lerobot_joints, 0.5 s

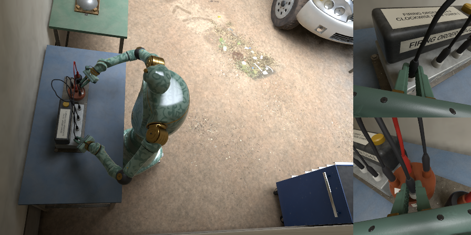R joints 14 50 -31 94 -109 32 135, 504 -272 161, 65 53 -55, 64 -77 1, 14. L joints 42 43 -82 93 -4 -22 75, 503 132 119, 69 -50 -53, -59 -81 0, 14. Torso joints 467. Base. Camera 326 744 1924, -26 -40 -88, -96 5 26
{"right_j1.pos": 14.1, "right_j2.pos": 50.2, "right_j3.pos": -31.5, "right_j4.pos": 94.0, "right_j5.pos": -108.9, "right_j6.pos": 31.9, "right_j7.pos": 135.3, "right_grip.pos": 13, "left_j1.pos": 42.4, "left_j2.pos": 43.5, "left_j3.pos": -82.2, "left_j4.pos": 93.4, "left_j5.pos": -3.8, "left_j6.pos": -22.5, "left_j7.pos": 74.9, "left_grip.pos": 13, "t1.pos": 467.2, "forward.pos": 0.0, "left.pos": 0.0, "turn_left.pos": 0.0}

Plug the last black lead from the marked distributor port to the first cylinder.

{"right_j1.pos": 14.2, "right_j2.pos": 50.0, "right_j3.pos": -31.6, "right_j4.pos": 93.7, "right_j5.pos": -108.7, "right_j6.pos": 32.0, "right_j7.pos": 135.0, "right_grip.pos": 27, "left_j1.pos": 41.7, "left_j2.pos": 43.2, "left_j3.pos": -81.4, "left_j4.pos": 92.7, "left_j5.pos": -4.8, "left_j6.pos": -21.6, "left_j7.pos": 74.9, "left_grip.pos": 27, "t1.pos": 467.8, "forward.pos": -0.1, "left.pos": -0.1, "turn_left.pos": 0.0}
